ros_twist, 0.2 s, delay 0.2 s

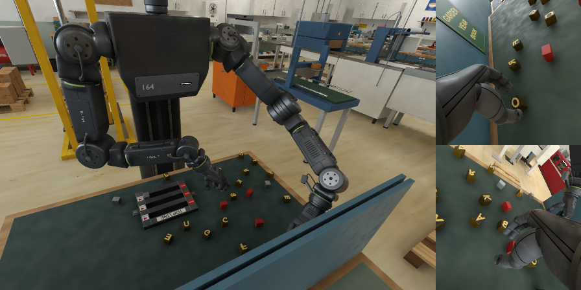R 261 110 920, 1 0 -100, 49 87 0, 38, tips 13 14 105, 20 64 105, 6 64 105, -9 34 55, -18 33 50. L 525 259 902, 0 0 -100, -21 98 0, 37, tips 13 -14 104, 20 -64 105, 5 -65 105, -9 -34 56, -18 -33 50. Base. Camera 751 -171 1474, -73 42 -54, 46 88 5

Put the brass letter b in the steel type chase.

right_twist: {linear: {x: 0.025, y: 0.054, z: -0.030}, angular: {x: -0.02, y: 0.00, z: 0.26}}
right_gripper: {position: 0.038}
right_thumb: {thumb_x: 0.000, thumb_y: 0.000, thumb_z: 0.000}
right_index: {index_x: 0.000, index_y: 0.000, index_z: 0.000}
right_middle: {middle_x: 0.000, middle_y: 0.000, middle_z: 0.000}
right_ring: {ring_x: 0.000, ring_y: 0.000, ring_z: 0.000}
right_little: {little_x: 0.000, little_y: 0.000, little_z: 0.000}
left_twist: {linear: {x: 0.000, y: 0.000, z: 0.000}, angular: {x: 0.00, y: 0.00, z: 0.00}}
left_gripper: {position: 0.037}
left_thumb: {thumb_x: 0.000, thumb_y: 0.000, thumb_z: 0.000}
left_index: {index_x: 0.000, index_y: 0.000, index_z: 0.000}
left_middle: {middle_x: 0.000, middle_y: 0.000, middle_z: 0.000}
left_ring: {ring_x: 0.000, ring_y: 0.000, ring_z: 0.000}
left_little: {little_x: 0.000, little_y: 0.000, little_z: 0.000}
cmd_vel: {linear: {x: 0.000, y: 0.000}, angular: {z: 0.00}}
